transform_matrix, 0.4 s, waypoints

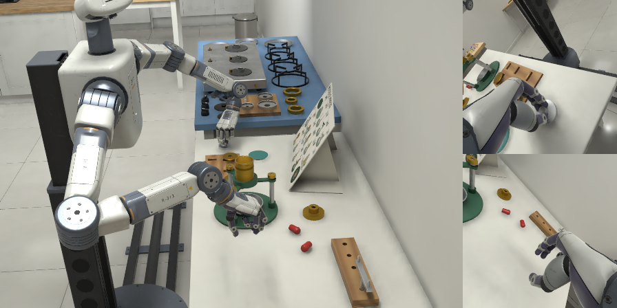R 436 -344 174, 0 -1 -100, 97 24 0, 38, tips 15 20 124, 23 73 126, 6 73 125, -10 40 66, -22 40 59. L 393 494 25, 0 0 -100, 49 87 0, 7, tips 15 -33 124, 25 -55 126, 7 -56 125, -10 -40 62, -21 -40 56. Base. Camera 390 -1558 1047, 1 89 -47, 100 -4 -4
right matrix: -0.241 0.971 0.003 0.436 0.971 0.241 -0.005 -0.344 -0.006 0.002 -1.000 0.174; gripper: 0.038; thumb: 0.015 0.020 0.124; index: 0.023 0.073 0.126; middle: 0.006 0.073 0.125; ring: -0.010 0.040 0.066; little: -0.022 0.040 0.059
left matrix: -0.871 0.491 0.002 0.393 0.491 0.871 0.003 0.494 0.000 0.003 -1.000 0.025; gripper: 0.007; thumb: 0.015 -0.033 0.124; index: 0.025 -0.055 0.126; middle: 0.007 -0.056 0.125; ring: -0.010 -0.040 0.062; little: -0.021 -0.040 0.056
base: 0.000 0.000 0.000

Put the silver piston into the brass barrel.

right little: -0.021 0.039 0.059
left matrix: -0.871 0.491 0.002 0.393 0.491 0.871 0.003 0.489 0.000 0.004 -1.000 0.049; gripper: 0.000; thumb: 0.017 -0.047 0.121; index: 0.023 -0.048 0.123; middle: 0.006 -0.051 0.123; ring: -0.010 -0.040 0.058; little: -0.021 -0.039 0.053
